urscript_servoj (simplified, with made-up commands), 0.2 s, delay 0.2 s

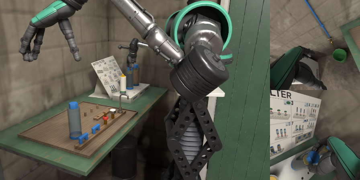R joints -19 55 32 95 26 -82 61, 337 -667 217, 0 0 -100, 26 -97 0, 39, tips 15 20 124, 24 74 125, 6 73 126, -10 42 56, -22 42 51. L joints 21 70 16 111 72 -96 15, 419 426 462, 0 0 -100, -100 0 0, 96, tips 15 12 123, 21 -106 124, 4 -106 125, -13 -107 122, -28 -104 102. Torso joints 433. Base. Camera 173 944 542, 7 -95 -30, -100 -8 1
right: servoj([-0.3329, 0.9671, 0.5649, 1.6642, 0.4473, -1.4373, 1.0606])
right: rq_move(152)
right: set_thumb([0.015, 0.020, 0.124])
right: set_index([0.024, 0.074, 0.125])
right: set_middle([0.006, 0.073, 0.126])
right: set_ring([-0.010, 0.042, 0.056])
right: set_little([-0.022, 0.042, 0.051])
left: servoj([0.3714, 1.2200, 0.2778, 1.9459, 1.2508, -1.6774, 0.2611])
left: rq_move(0)
left: set_thumb([0.015, 0.012, 0.123])
left: set_index([0.021, -0.106, 0.124])
left: set_middle([0.004, -0.106, 0.125])
left: set_ring([-0.013, -0.107, 0.122])
left: set_little([-0.028, -0.104, 0.102])
set_torso([0.433])
set_base([0.000, 0.000, 0.0000])

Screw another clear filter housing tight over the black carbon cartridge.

right: servoj([-0.5086, 0.9454, 0.8046, 1.5493, 1.0504, -1.0808, -0.0380])
right: rq_move(131)
right: set_thumb([0.015, 0.016, 0.124])
right: set_index([0.024, 0.078, 0.125])
right: set_middle([0.006, 0.078, 0.125])
right: set_ring([-0.010, 0.040, 0.064])
right: set_little([-0.022, 0.040, 0.057])
left: servoj([0.3741, 1.2215, 0.2736, 1.9447, 1.2508, -1.6759, 0.2614])
set_base([0.000, 0.000, 0.0002])
